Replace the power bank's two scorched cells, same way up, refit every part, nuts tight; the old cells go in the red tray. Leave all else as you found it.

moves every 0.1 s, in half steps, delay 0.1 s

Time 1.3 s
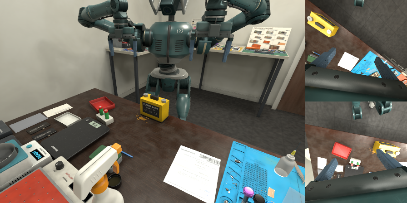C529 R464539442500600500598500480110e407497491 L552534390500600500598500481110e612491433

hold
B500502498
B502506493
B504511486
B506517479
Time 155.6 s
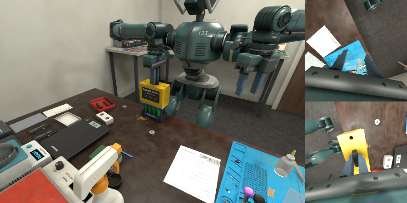C529 R503564408500600500442500419013e455512466 L579555360500600501597500525050e650503384

R500534500
R500534500
R500532500
R500532503
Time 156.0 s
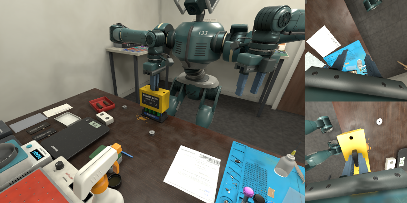C529 R503572408500600500442500419013e454516465 L579555360500600501597500525050e650503384

R500530500
R500524500
R500518500500498500500
R500510500
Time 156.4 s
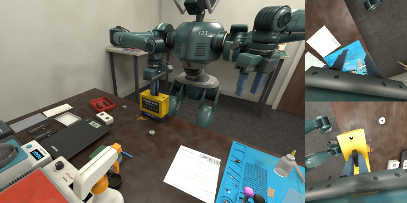C529 R502578408500600500442500419013e454520465 L579555360500600501597500525050e650503384

hold
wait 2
R500502500
R500506500
R501510501
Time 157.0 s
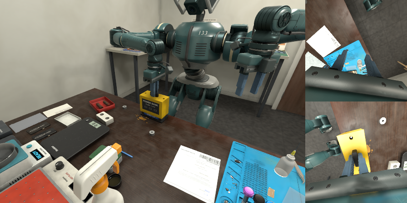C529 R502579408500600500442500418013e454520465 L579555360500600501597500525050e650503384

R501510501
R500510500
R500510500
R500510500
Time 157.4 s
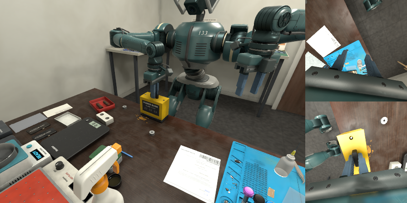C529 R502582408500600500442500418013e454522465 L579555360500600501597500525050e650503384

R500508500
R500506500
hold
hold
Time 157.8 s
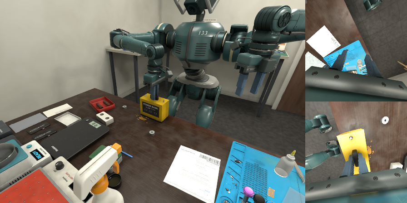C529 R502583408500600500442500418013e454523465 L579555360500600501597500525050e650503384

R500502500500500500511
hold
R500500500
hold
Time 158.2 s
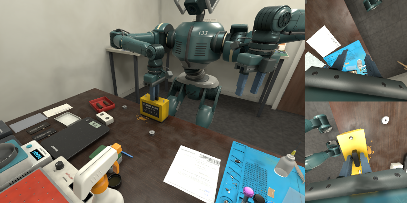C529 R503583408500600500442500418024e454523465 L579555360500600501597500525050e650503384

R500496500
R500480500e501480501
R499462501e500474503 Le499494501
R490446504
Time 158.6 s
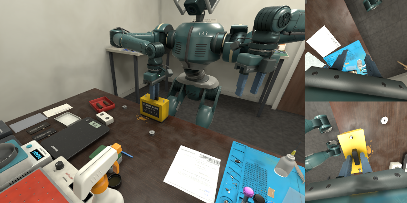C529 R502581408500600500442500418024e454521465 L579555360500600501597500525050e650503384

R474442511500500500510
R451468522
R431502532
R417538538
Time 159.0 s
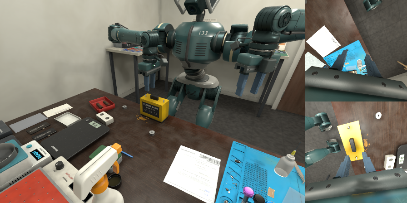C529 R495572411500600500442499418034e451516470 L579555360500600501597500525050e650502384

R411562540501500499500
R413572542
R417574541
R420572538
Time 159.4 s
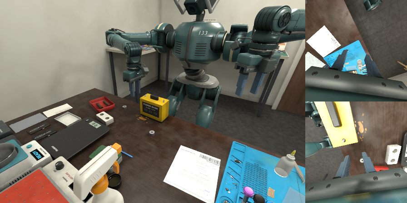C529 R476585420500600500443500418034e443523485 L579555360500600501597500525050e650502384

R427566534
R446550527e492514535
R466530516e495502521
R483514508e498502510
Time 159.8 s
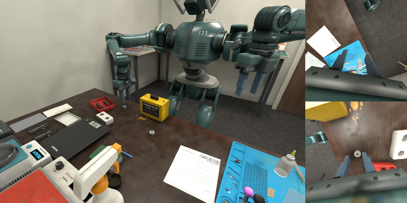C529 R462598427500600500443500418034e439528497 L579555360500600501597500525050e650502384

R494504503
hold
hold
hold
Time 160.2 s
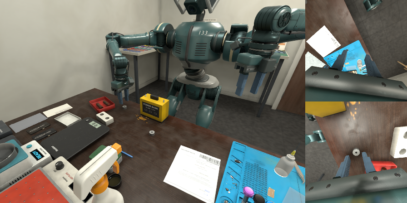C529 R461599427500600500442500418034e439529498 L579555360500600501597500525050e650502384

hold
R500514500
R500528500
R500536500
R501534501
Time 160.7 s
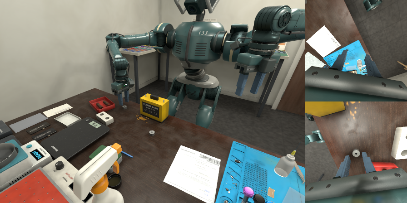C529 R461602427500600500442500418034e439530497 L579555360500600501597500525050e650502384

R500526500
R500518500
hold
hold
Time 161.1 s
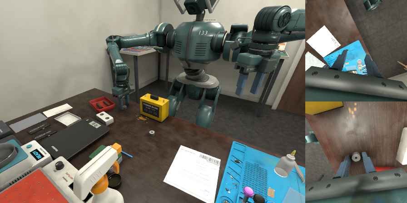C529 R461608427500600500442500418034e440533497 L579555360500600501597500525050e650502384

hold
R500500500500500500476
hold
R500500500
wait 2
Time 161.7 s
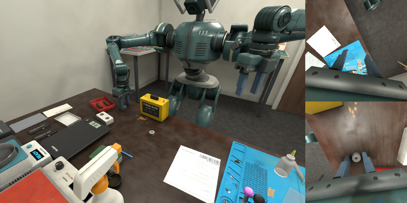C529 R461608427500600500442500418033e440533497 L579555360500600501597500525050e650502384

hold
hold
hold
R500488500500496500500
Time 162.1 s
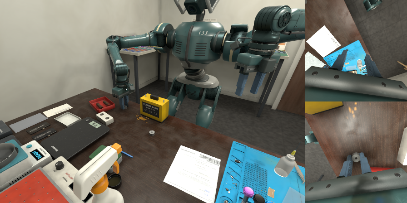C529 R461608427500600500442500418021e440533497 L579555360500600501597500525050e650502384

R500468500500492500500
R503446497500472500500
R507432496500436500500
R510428496500410500500
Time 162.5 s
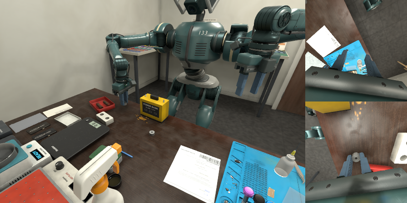C529 R461599427500600500457500410021e439530497 L579555360500600501597500525050e650502384

R513432493501400499500
R521440491501396499500e503470486
R527448488500394500500e505474482
R533456485500392500500e508478473
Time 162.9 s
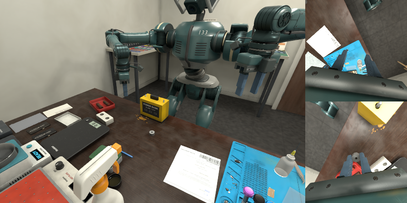C529 R465585425500600500530500405021e440524496 L579554360500600500597500525050e650502384

R540464481501394499500
R550470474501394499500
R560482470500394500500
R567492469500398500500
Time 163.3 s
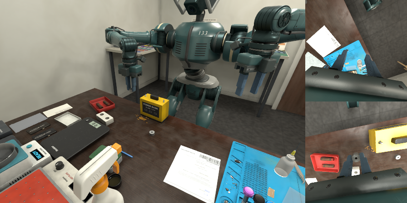C529 R477577420500600500593500464021e442520487 L579555360500600501597500525050e650502384

R573496466500406500500e524494441
R569496468500428500500
R553498474500460500500
R533500485499484499500
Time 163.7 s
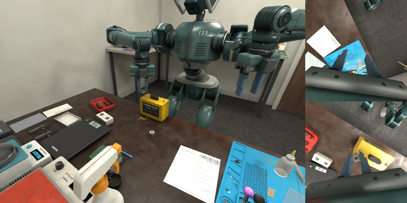C529 R490577414499600500599501515021e447519477 L579555360500600501597500525050e650502384

hold
hold
hold
R499500501
R498502507
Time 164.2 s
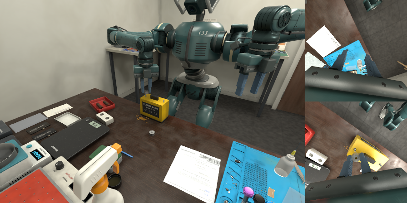C529 R492577412500600500598500518021e448519474 L579555360500600501597500525050e650502384

R498504510
R497504511
R498506510
R498508507
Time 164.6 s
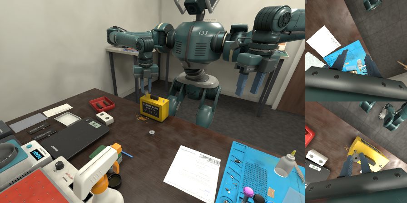C529 R492577414500600500598500518021e447520475 L579555360500600501597500525050e650502384

R498508504
R499508501
R500510500
R500508500
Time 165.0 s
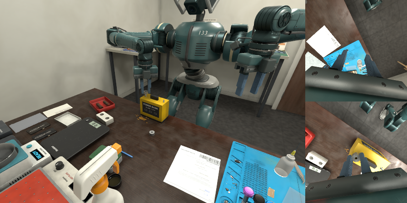C529 R492579415500600500598500518021e447521476 L579555360500600501597500525050e650502384

R500506500
R500508500
R500510500
R500510500
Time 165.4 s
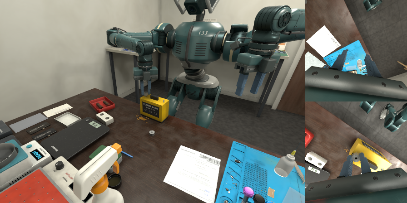C529 R492581415500600500598500518021e447522476 L579555360500600501597500525050e650502384

R500508500
hold
hold
R500502500500528500500
